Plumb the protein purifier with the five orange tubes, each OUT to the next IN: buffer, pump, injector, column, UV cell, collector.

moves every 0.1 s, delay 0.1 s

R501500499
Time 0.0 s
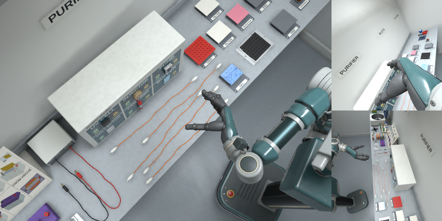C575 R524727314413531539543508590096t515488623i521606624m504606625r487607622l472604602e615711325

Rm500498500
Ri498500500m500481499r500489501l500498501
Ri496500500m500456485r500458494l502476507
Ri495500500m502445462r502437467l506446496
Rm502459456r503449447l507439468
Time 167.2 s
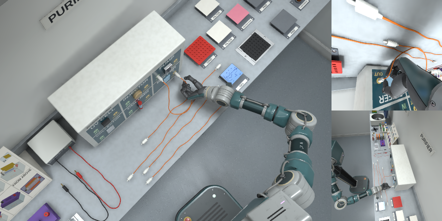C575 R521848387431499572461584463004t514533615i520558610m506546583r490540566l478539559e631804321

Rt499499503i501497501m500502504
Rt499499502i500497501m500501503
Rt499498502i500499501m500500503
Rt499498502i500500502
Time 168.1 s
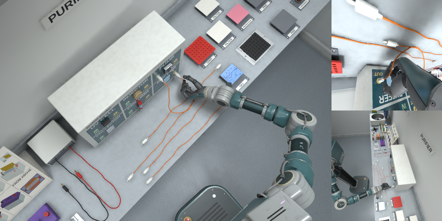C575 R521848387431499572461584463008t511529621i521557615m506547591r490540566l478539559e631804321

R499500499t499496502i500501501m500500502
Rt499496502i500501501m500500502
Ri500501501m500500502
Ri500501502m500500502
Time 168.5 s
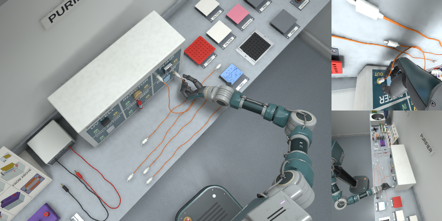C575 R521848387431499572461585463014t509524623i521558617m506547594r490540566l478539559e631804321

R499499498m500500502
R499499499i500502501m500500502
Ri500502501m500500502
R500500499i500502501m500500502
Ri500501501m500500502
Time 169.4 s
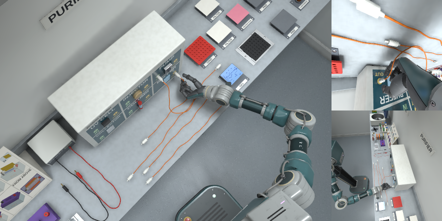C575 R520849387431499572461584463016t509523623i521562620m505547600r490540566l478539559e630804322

R499500499i500501501m500500502
Ri500501501m500500502
Ri500502501m500501502
Ri500502501m500501502
Ri500502501m500501502
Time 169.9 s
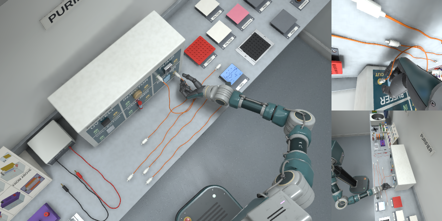C575 R520849388431499572461584463017t509523623i521564621m505547602r490540566l478539559e630804322

Rm500500502
Ri499501501m500500502
Ri500501501m500500502
Ri500501501m500500502
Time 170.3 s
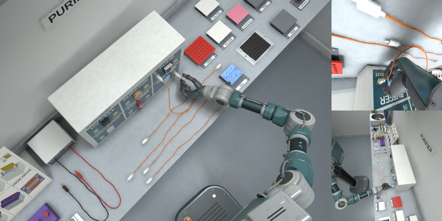C575 R520849388431499572461584463019t509524623i521568624m505548607r490540566l478539559e630804322

Ri500502501m500501502
Ri500502501m500501502
Ri500502501m500501502
Ri500502501m500501502
Ri500502501m500501502
R500499497i500502501m500501502
Rm500501502
Rm500501502
Rm500501502
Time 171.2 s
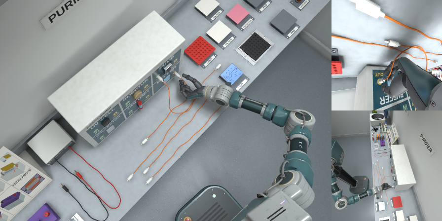C575 R520849387431499572461584463022t509524623i521571625m505550612r490540566l478539559e630804322

hold
Rt501507500i500496500m500496500
Rt499504501i501497500m500496500
Rt499505501i501497500
Rt500506501i501497501m500498501
Rt501508500i500497500
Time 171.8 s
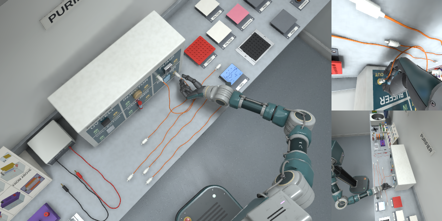C575 R520849387431499572461584463015t509528624i522568625m505547612r490540566l478539559e630804322

Rt502509499i500497500m500500502
Ri500497500m500501502
Ri500497500m500501502
Ri500497500m500501502
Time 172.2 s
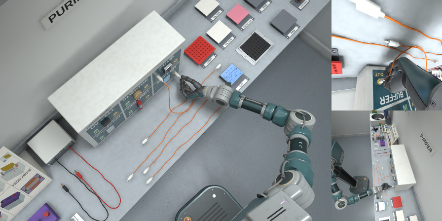C575 R520849387431499572461584463005t510536624i522564626m505547615r490540566l478539559e630804322

Ri499497500
Ri499497500m500501502
Ri499497500
Ri500497500m499501502
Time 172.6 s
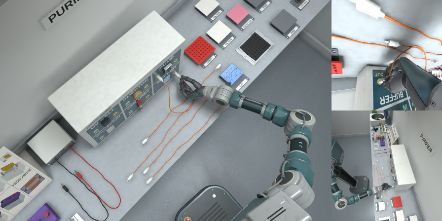C575 R520849387431499572461584463003t510536624i521561626m505548616r490540566l478539559e630804322

Ri500497500
Ri500497500m499501502
R499499498i500496499m500501502
hold
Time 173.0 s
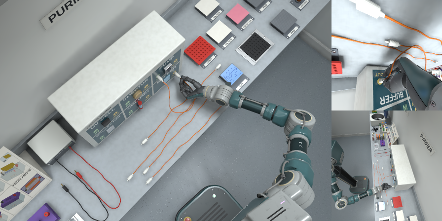C575 R520849388431499572461584463000t511538624i521557626m504549619r490540566l478539559e630804322

Rm500501502
R499498499m500501502
Rm500502502
Rm500502502
R499500498m500502502
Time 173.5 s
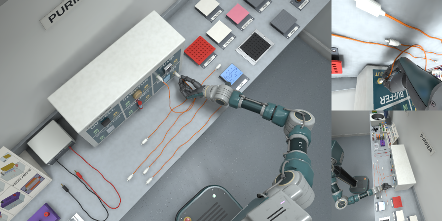C575 R520849388431499572461584463000t511538624i521555625m504551622r490540566l478539559e630804322

hold
R499499499m500502502
hold
Rm500502502
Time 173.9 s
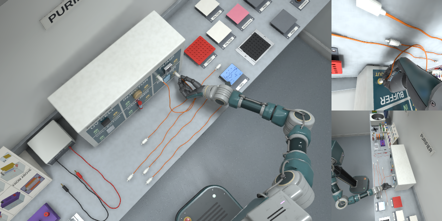C575 R520849388431499572461584463001t511538624i521555625m504554625r490540566l478539559e629804322

Rm500501501
R499499498
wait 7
R499499499
R497499500
R496499501
R496499501
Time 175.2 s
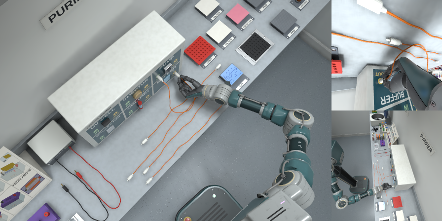C575 R519849388430499572461584463001t511538624i521554625m504553625r490540566l478539559e628804322

R496499503m499502502
R495499504t502501500m499503502
Rt504502501
Rt505503501m499505503
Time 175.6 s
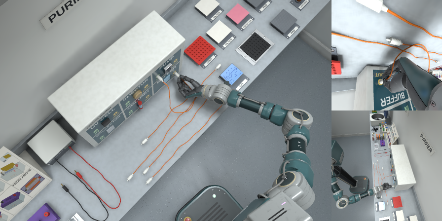C575 R519850389430500572461584463001t511537624i521554625m504552623r490540566l478539559e627804323

Rt505504500m500506503
Rt504505499m500507503
hold
hold
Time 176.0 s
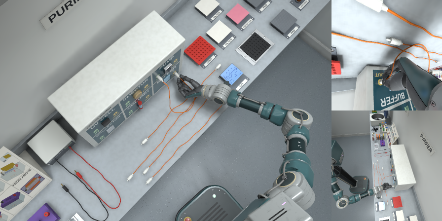C575 R518850389430499572461584463000t515539625i521554625m504554623r490540566l478539559e627804323

hold
R495497504
R493497505
R492496507
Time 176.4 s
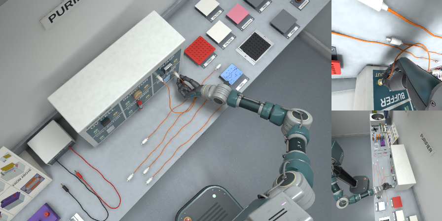C575 R518850389430500572462584463000t515540625i521554625m504554623r490540566l478539559e627804323

R492496508t500497500m500498501
R492495508t500495499m500496500
Rt500497499
Rt500498499m500498501
